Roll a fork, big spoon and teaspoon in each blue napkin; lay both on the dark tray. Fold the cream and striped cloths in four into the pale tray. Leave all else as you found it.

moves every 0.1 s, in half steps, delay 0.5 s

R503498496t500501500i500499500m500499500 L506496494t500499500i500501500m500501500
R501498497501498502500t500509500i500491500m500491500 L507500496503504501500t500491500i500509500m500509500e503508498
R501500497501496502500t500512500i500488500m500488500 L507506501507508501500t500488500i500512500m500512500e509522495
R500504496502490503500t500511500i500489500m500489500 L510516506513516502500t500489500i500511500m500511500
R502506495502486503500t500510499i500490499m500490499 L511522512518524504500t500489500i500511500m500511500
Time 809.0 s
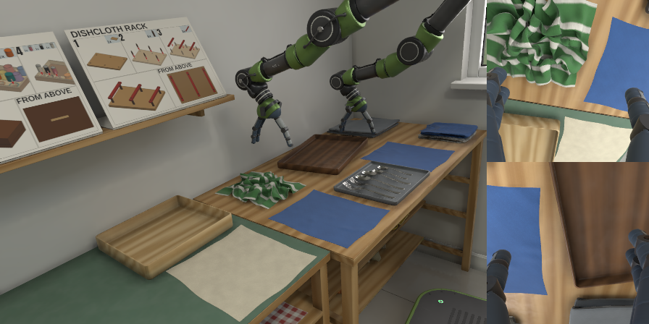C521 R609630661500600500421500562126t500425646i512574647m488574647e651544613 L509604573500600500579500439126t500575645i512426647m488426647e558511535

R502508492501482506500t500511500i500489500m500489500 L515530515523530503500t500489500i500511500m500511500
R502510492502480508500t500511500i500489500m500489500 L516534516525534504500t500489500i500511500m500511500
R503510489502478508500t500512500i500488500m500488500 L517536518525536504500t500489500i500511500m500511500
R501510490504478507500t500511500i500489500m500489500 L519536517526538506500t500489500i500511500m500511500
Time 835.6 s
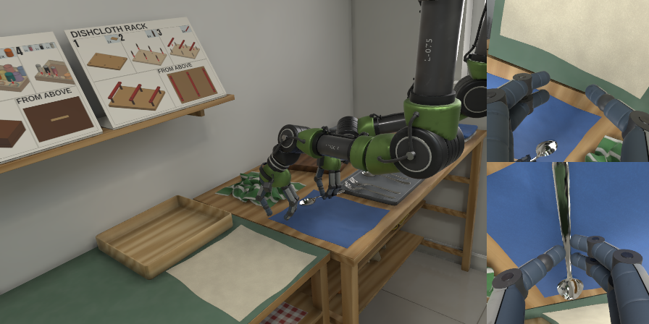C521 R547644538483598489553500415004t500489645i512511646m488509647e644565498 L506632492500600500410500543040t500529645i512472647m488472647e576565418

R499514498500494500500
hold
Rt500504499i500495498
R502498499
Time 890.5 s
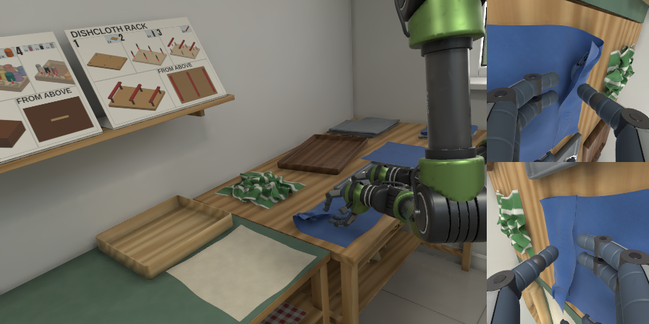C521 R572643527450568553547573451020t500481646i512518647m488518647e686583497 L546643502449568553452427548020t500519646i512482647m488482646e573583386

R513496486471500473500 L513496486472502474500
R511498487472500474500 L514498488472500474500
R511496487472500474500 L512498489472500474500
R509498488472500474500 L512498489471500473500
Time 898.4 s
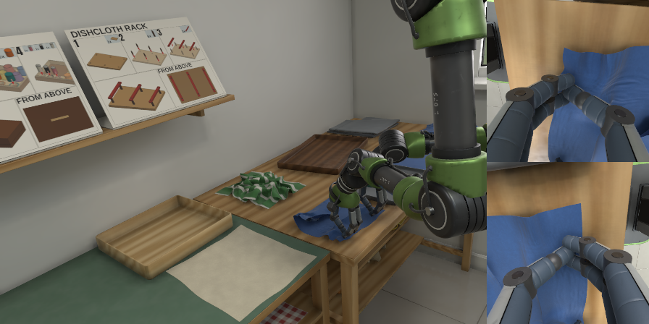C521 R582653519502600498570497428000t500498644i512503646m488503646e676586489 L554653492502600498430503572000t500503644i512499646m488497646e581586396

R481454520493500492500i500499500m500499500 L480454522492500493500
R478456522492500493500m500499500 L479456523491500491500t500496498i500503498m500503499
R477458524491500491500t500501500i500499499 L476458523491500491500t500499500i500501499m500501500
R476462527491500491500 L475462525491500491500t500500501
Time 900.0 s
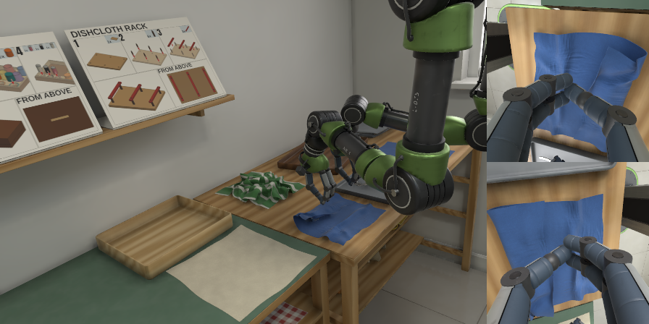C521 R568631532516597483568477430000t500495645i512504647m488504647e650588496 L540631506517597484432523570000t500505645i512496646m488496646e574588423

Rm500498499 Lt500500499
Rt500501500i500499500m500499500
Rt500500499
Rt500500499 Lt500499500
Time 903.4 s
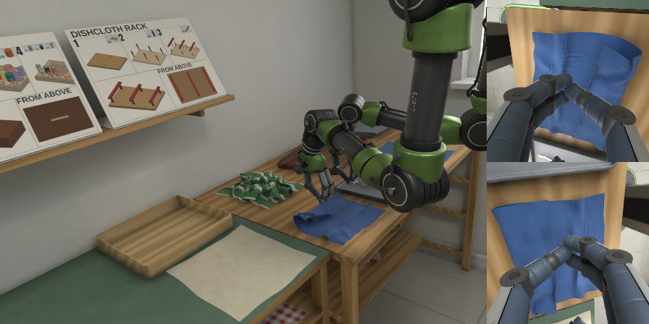C521 R567630533517597483567476430000t500495645i512504647m488504646e648588497 L540631507517597483432524569000t500505645i512496647m488496647e573587425

Li500501500
hold
hold
Li500502499
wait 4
R507502496501500502500 L503500494501500502500
R511504491504500503500t500498500i500502500m500502500 L508504489502500503500t500503500i500498500m500498500
R520508487505500504500t500487501i500513501m500513501 L513508482505500504500t500514501i500487501m500487501
R524510482505500504500t500477501i500523500m500520500 L516510475506500506500t500523500i500480500m500480500
R528514480506500506500t500478501i500522500m500522500 L518514471506500506500t500522500i500478500m500479500
R529518479508500507500m500516500 L519516469508500507500
R529522479508500507500 L519520469508500507500m500492500
R530524481508500507500i500503500 L518522471508502507500
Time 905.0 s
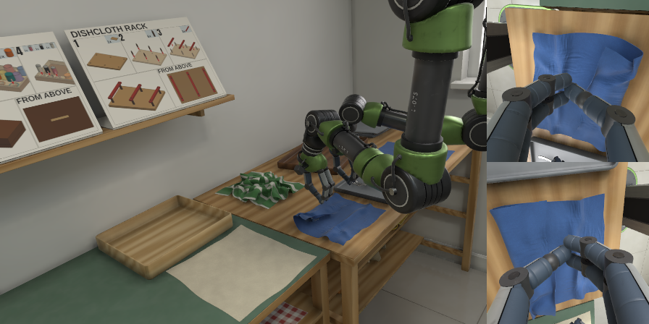C521 R568631533516597483568477430000t500494645i512505647m488505646e649588496 L540631506516597483432523569000t500506645i512495647m488494646e574588424

R526524481507500508500 L517524472507502508500
R525524484507500508500 L515524473507502508500
R525524484508498507500 L514524476507500508500
R523526485508500507500 L513526479508500507500
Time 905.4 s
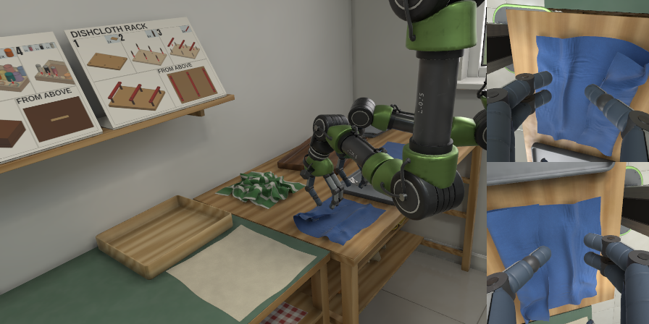C521 R572633530513598487568482429038t500471646i512527647m488527647e655588494 L543633502513598487431518570039t500529646i512473647m488473647e576588417

R522528486508500507500 L513528479508500507500
R520530487507500508500 L512530480508500507500
R520532487507500508500 L510532481508500507500
R518534488507500508500 L508534482507500508500
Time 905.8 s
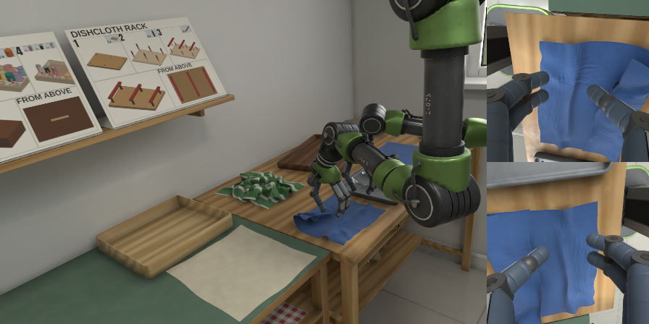C521 R576637527509599491569487429041t500470646i512529647m488529647e663588491 L545637497509599491431513571042t500530646i512471647m488471647e579588409

R515536489506500506500 L508536486507500508500
R511536491506500506500 L508536489506500506500
R508534493505500504500 L505536493
R505534497 L502532495
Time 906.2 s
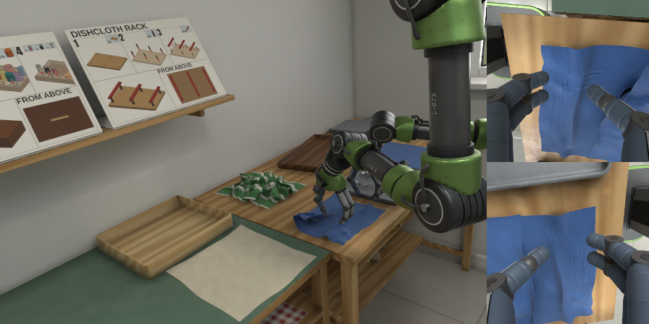C521 R579642525505600495569493428041t500470646i512529647m488529647e670587489 L547642495505600495431507572042t500530646i512471647m488471647e581587403

R503528498 L501528497
R500522500 L502522499
L502514499
R500506500
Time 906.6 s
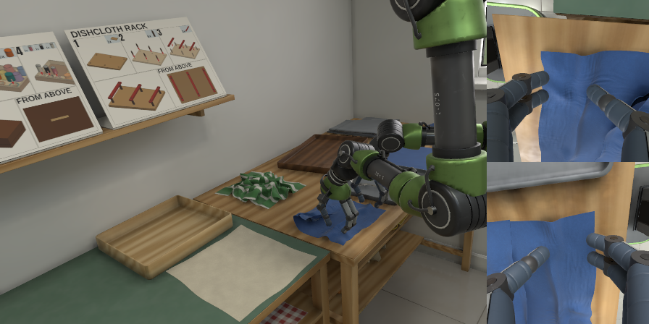C521 R582648524501600498570498428041t500470646i512529647m488529647e675586488 L548648492501600498431502572042t500530646i512471647m488471647e582586398

hold
hold
hold
hold
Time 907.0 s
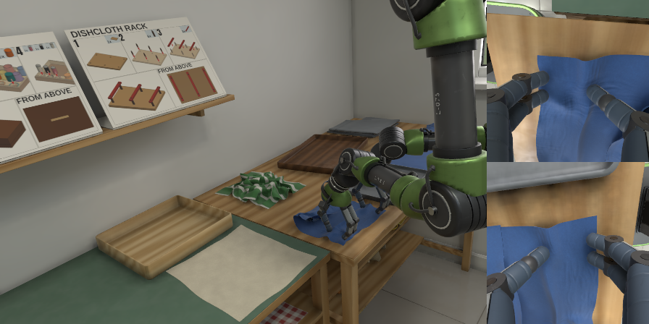C521 R582653524501600499570499428041t500470646i512529647m488529647e676585488 L548652492501600499431502572042t500530646i512471647m488471647e582586397

R502500499 L500500500
R502504499 L500502500
R502506499 L500506500
R501508497 L502508499
R499508498 L502508499
R501508497 L501510497
Rt500499500 L501510497500500500500
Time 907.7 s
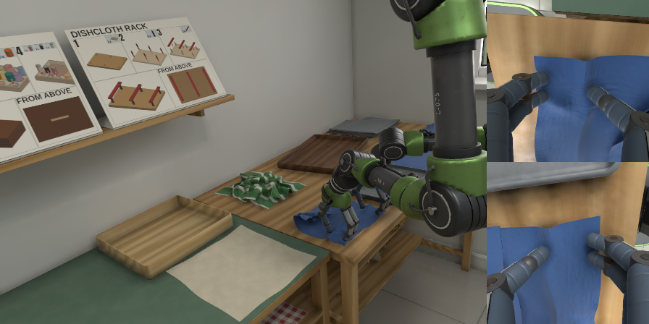C521 R582653524501600499570499428041t500470646i512529647m488529647e676586488 L548653492501600499431502572042t500530646i512471647m488471647e582586397

hold
hold
Ri500501500
Lt500501500
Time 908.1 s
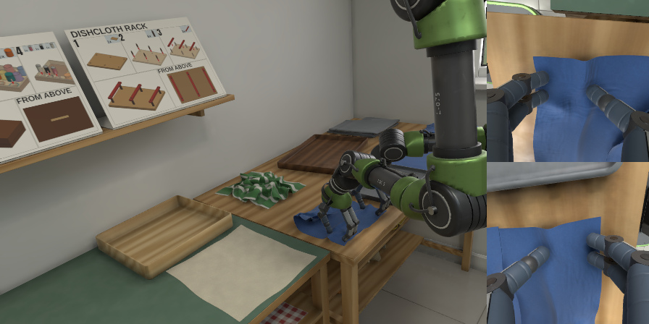C521 R582654524501600500569499428041t500471646i512529647m488529647e676585488 L548653492501600499431501572041t500530645i512471647m488471647e582586398

hold
Rt500504500i500496500m500496500 Lt500497500i500504500m500504500
Rt500505500 L501506497t500496500i500505500
R500506500i500495500m500495500 Lm500505500
R502504499t500505500i500496500m500496500 Lt500496500i500505500m500504500
Rt500505500i500496500m500496500 L501504497t500496500i500504500m500504500
Rt500505500i500496500m500496500 Li500504500m500504500
R503506498t500505500i500496500m500496500 L501506497t500496500i500504500m500504500
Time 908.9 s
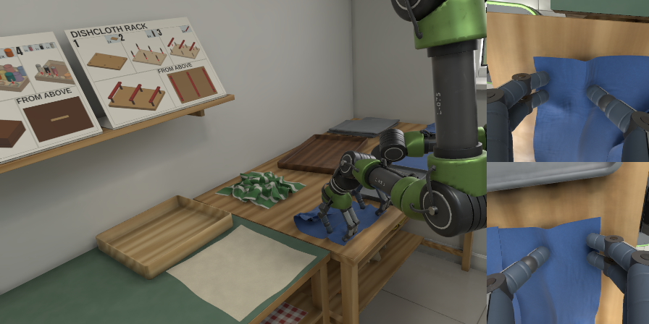C521 R582654524500600500569499428039t500471646i512527646m488528646e676586488 L548654492501600499431501572040t500529645i512472646m488472646e582586398

Rt500505500i500496500m500496500 Li500504500m500504500
Rt500505500i500496501m500496501 Lt500496500i500504500m500504500
Rt500506499i500496500m500496500 Lt500497501i500504501m500504501
Rt500506500i500495500m500495500 Lt500497501i500504501m500504501
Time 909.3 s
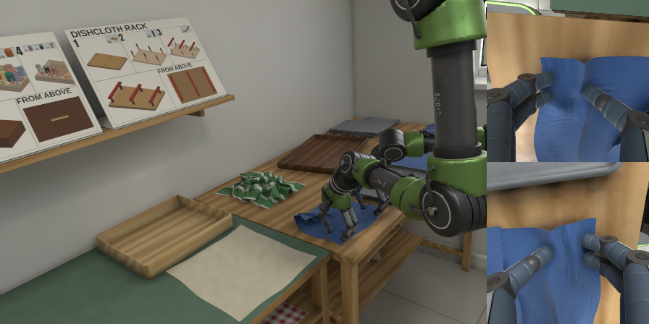C521 R582654524500600500569500428031t500475646i512522646m488523646e676586488 L548654492501600500431501572031t500525645i512477646m488477646e582586397

Rt500505500i500495500m500495500 Lt500496500i500504500m500504500
R502504499t500505500i500495500m500496500 L501506497t500495500i500505500m500506500
Rt500505500i500495500m500495500 Lt500495500i500505500
Rt500506500i500495500m500495500 Lt500496500i500505500m500505500
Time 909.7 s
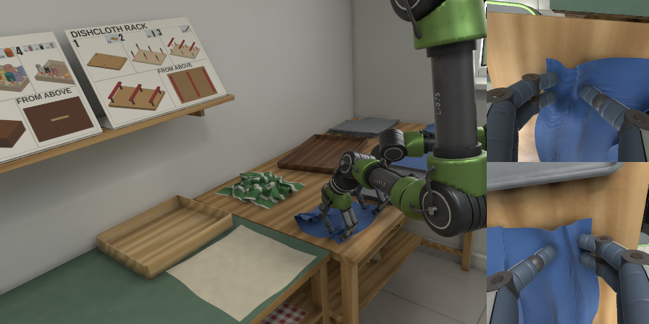C521 R582654524500600500569500428023t500479646i512518647m488519647e676586488 L548654492501600500431501572023t500521645i512481646m488481646e582586397

R503506498t500505500i500495500 Lt500496500i500505500m500505500
Rt500506500i500495500m500495500 Lt500496500i500505500m500505500
Rt500506500i500495500m500495500 Lt500496500i500505500m500505500
R503506498t500506500i500495500m500495500 Lt500496500i500505500m500505500
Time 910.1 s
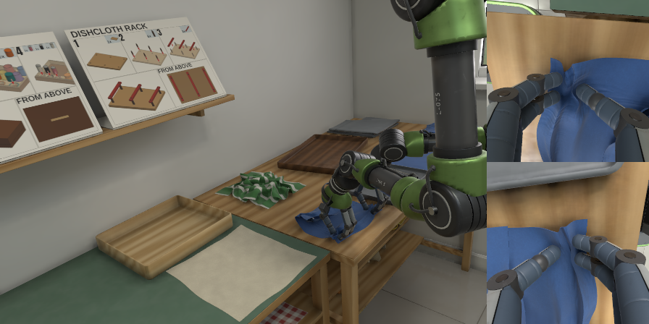C521 R582654524500600500569500428012t500484646i512513646m488514646e676586488 L548653492501600500431501572014t500517645i512486647m488485647e582586397

Rt500507500i500494500m500494500 Lt500496500i500505500m500505500
Rt500502499i500494499m500493499 Lt500496500i500505500m500505500
Rm500492499 Lt500501500i500505500m500505500
R503506498t500510496i500493497m500493497 Lt500496498i500504498m500503498
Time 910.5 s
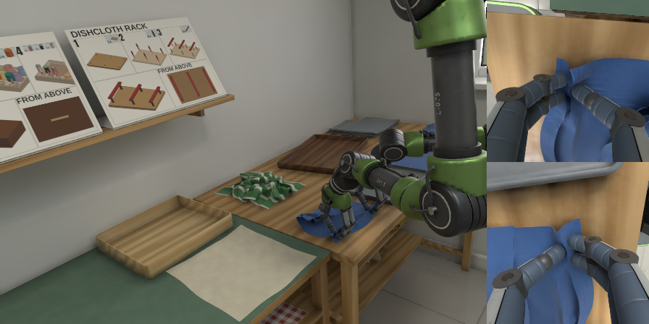C521 R582654524500600500570500428003t500488646i512508647m488509647e676586488 L548653492501600500431501572004t500513645i512492646m488491647e582586397

Rt500518492i500488494m500489494 Lt500487494i500510495m500509495
Rt500526487i500483491m500484491 Lt500479490i500515492m500514492
Rt500525486i500481490m500482490 Lt500477489i500516492m500516492
Rt500523487
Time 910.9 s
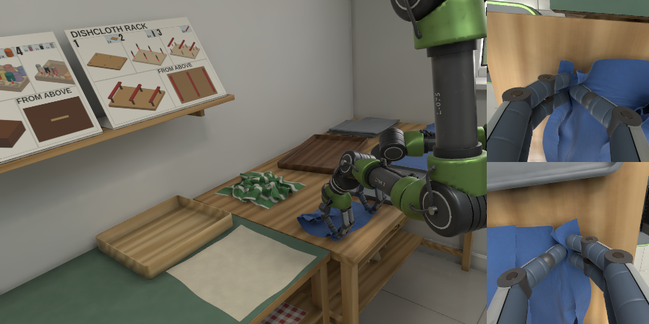C521 R582653524500600500570500428000t500489647i512506648m488507648e676586488 L548653492500600500431501572000t500511646i512495647m488495647e582586397

hold
hold
Rt500522488
hold
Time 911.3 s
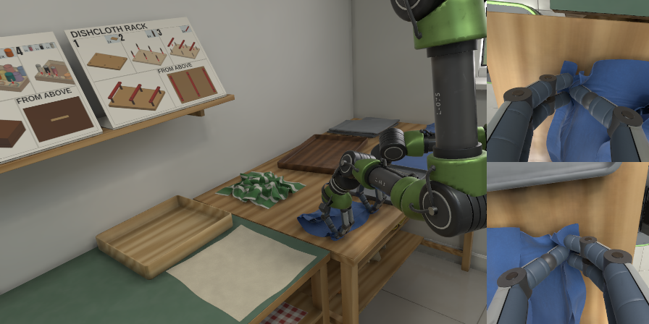C521 R582653524500600499570499428000t500492646i512504647m488505647e676586488 L548653492500600500431501572000t500510645i512497646m488497646e582586397

hold
hold
hold
L501508497
hold
L501506497
hold
hold
hold
R502506499
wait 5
R498500501 L501502497
R497494502499500498500 L500496500497500499500
R493486504498500497500 L498486501496500497500
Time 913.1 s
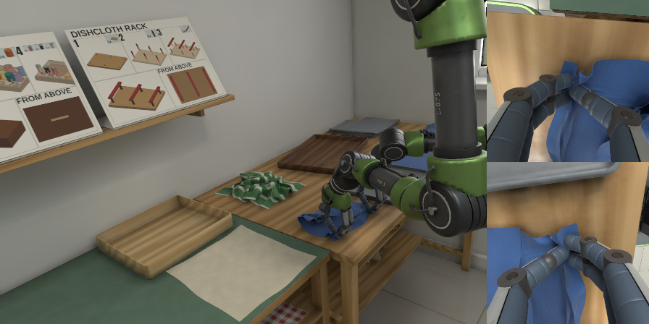C521 R582653524500600499570499428000t500493645i512504647m488505647e676586488 L548653492500600500431501572000t500510645i512497647m488497646e582586398

R490478508 L496476505i500517491
R487470510496500497500 L493470508497500495500
R485466511495500496500 L492466511497500495500t500480489
R484466511494500494500m500483491 L491466512494500494500
R483466514494500494500 L489466513493500495500
R484470516493500492500 L485468515492500493500
R480470518491500491500 L483470519492500493500
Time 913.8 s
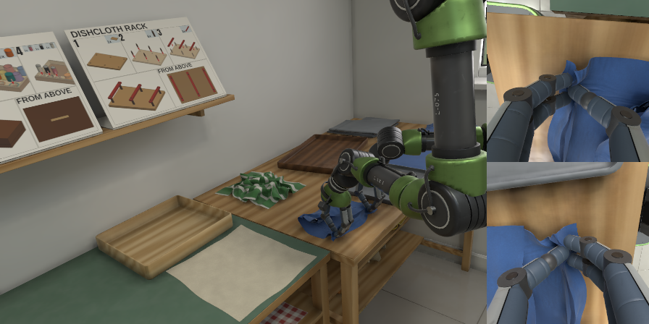C521 R581652524502600499570498428000t500493645i512504647m488505647e674586488 L548652493501600498431502572000t500509645i512496647m488498646e582586398

R482472517491500491500 L483472519491500491500
R483474519491500491500 L483474519492500493500
R486478517 L484480516492500493500
R489484513495500496500 L487484514
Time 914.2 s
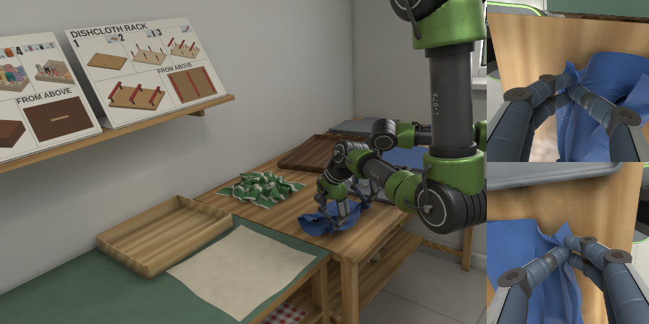C521 R578647526504600496569494428000t500493645i512504647m488505647e670587489 L546647495504600496431506572000t500509645i512496647m488498646e581587402

R493490508
L497494504499500498500
R500498500499500498500
hold
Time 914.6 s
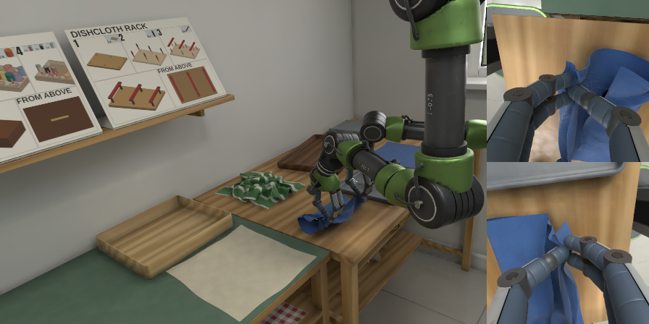C521 R575642529509599491569487429000t500493645i512504647m488505647e663588491 L543642498509599491431513571000t500509645i512496647m488498646e579588409

hold
hold
R497496502499500498500 L497496502499500498500
R494492506496500497500 L494494506496500497500
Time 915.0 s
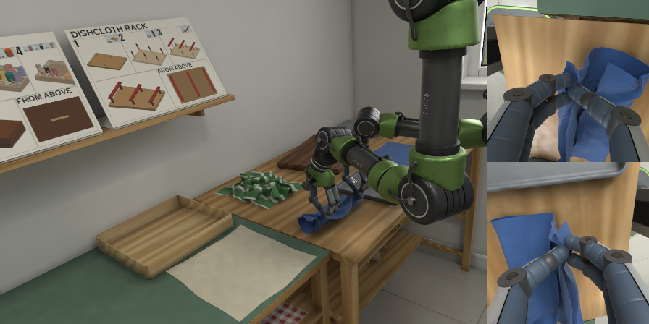C521 R574640531511599489569484429000t500493645i512504647m488505647e660588492 L542640499511599488431516571000t500509645i512496647m488498646e578588413

R488488511494500497500 L489490513494500494500
R485488515492500493500 L485488518492500493500
R481488520491500491500 L479486521491500491500
R478488522490500490500 L479486523491500491500
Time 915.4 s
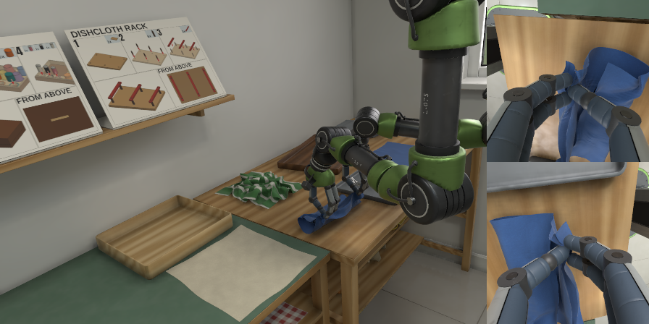C521 R574640531512599489569484429000t500493645i512504647m488505647e659588492 L542640499511599488431516571000t500509645i512496647m488498646e578588413

R477490524490500490500 L477490524490500490500
R479492523490500490500 L477492524490500490500
R477496524487500489500 L475496525489500488500
R475498525487500489500 L475498525489500488500
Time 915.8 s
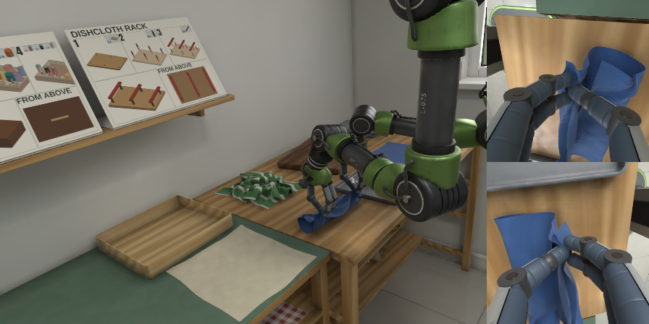C521 R572639532513598486568481430000t500493645i512504647m488505647e656588494 L540639501514598486432520570000t500509645i512496647m488498646e577588417

R473502526487500489500 L476502527487500489500
R474502528489500488500 L476504527487500489500
R476504527489500488500 L475506525487500489500
R475506525489500488500 L475506525489500488500
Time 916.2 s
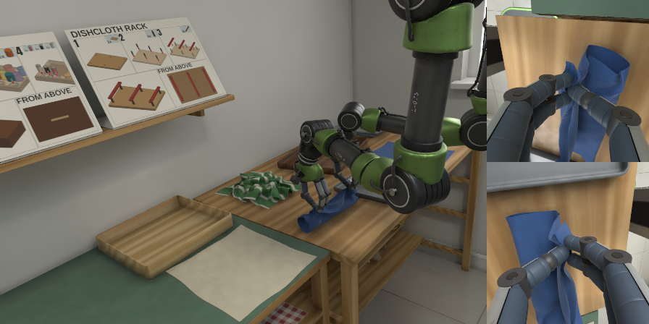C521 R569637536519596480567473431000t500493645i512504647m488505647e647587498 L536637505519596480433527569000t500509645i512496647m488498646e573587425

R477508524486500487500 L475508525488500486500
R477510524486500487500 L477510524486500487500
R477514524486500487500 L477514524486500487500
R478518522486500487500 L479518523486500487500
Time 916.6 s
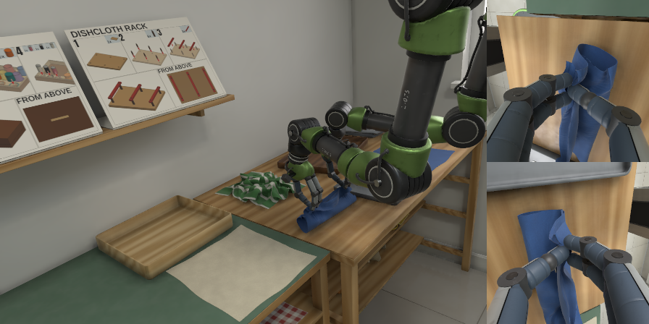C521 R565638540525593473565463433000t500493645i512504647m488505647e638586503 L533638509525593474435536567000t500509645i512496647m488498646e568586434

R479520521487500489500 L479520521489500488500
R481522520489500488500 L481520520489500488500
R483522519490500490500 L482522517490500490500
R485522515491500491500 L484522516491500491500
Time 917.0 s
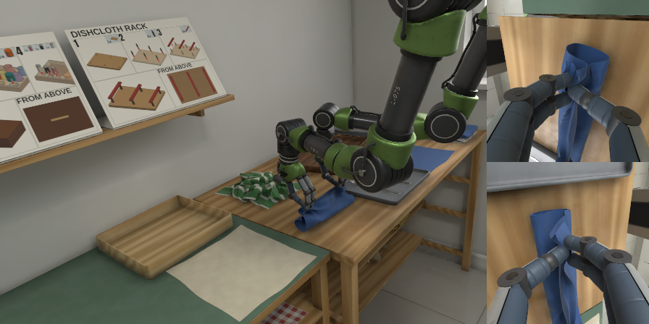C521 R561639544532589467562454436000t500493645i512504647m488505647e629583509 L528639513532589467438546564000t500509645i512496647m488498646e562583444

R489518513492500493500 L488520511492500493500
R493514508 L491514509494500494500
R496508505498500497500 L496508505
hold
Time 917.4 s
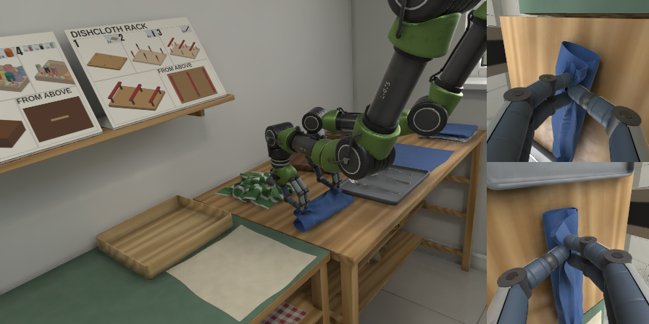C521 R557642548538583460558445440000t500493645i512504647m488505647e620578515 L525642517538584461442555560000t500509645i512496647m488498646e556578453

R500500500500500500500
hold
hold
hold
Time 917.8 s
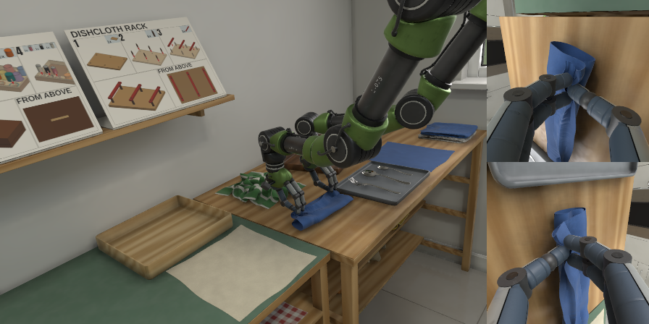C521 R555645550542579456555439443000t500493645i512504647m488505647e614574520 L523646519542579456445561557000t500509645i512496647m488498646e552573460

hold
hold
hold
hold
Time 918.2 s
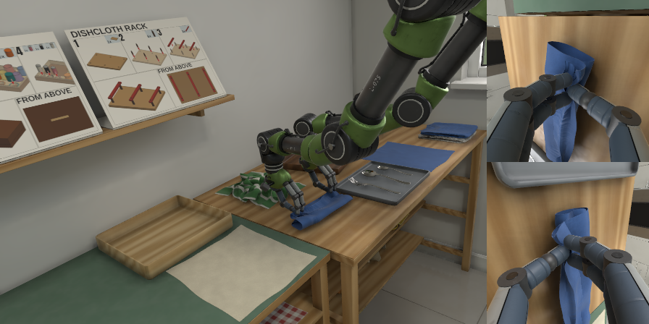C521 R555646551543579456555439443000t500493645i512504647m488505647e613573520 L522646519543579456445561557000t500509645i512496647m488498646e551573461

hold
hold
hold
hold
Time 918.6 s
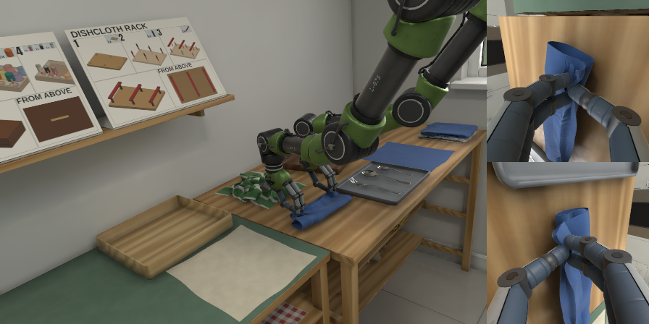C521 R555646551543579456555439444000t500493645i512504647m488505647e613573520 L522646520543579456445561557000t500509645i512496647m488498646e551573461

hold
hold
hold
hold
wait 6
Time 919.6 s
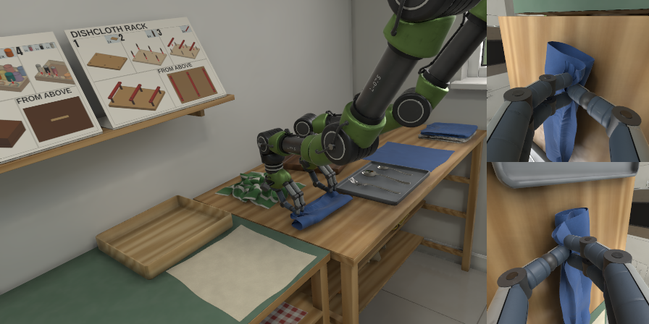C521 R555646551543579456555439443000t500493645i512504647m488505647e613573520 L522646519543579456445561557000t500509645i512496647m488498646e551573461

hold
hold
hold
hold
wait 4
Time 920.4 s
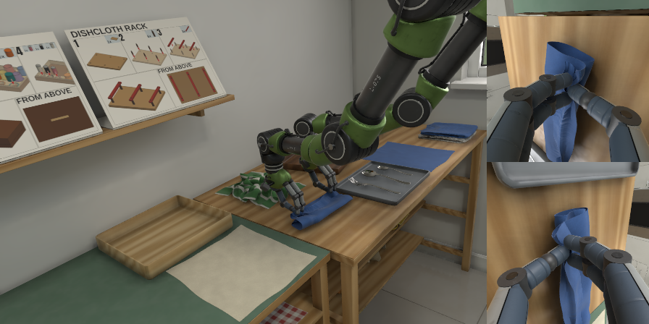C521 R555646551543579456555439444000t500493645i512504647m488505647e613573520 L522646519543579456445561557000t500509645i512496647m488498646e551573461

hold
hold
hold
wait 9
R500500500499500498500 L500500500497500499500
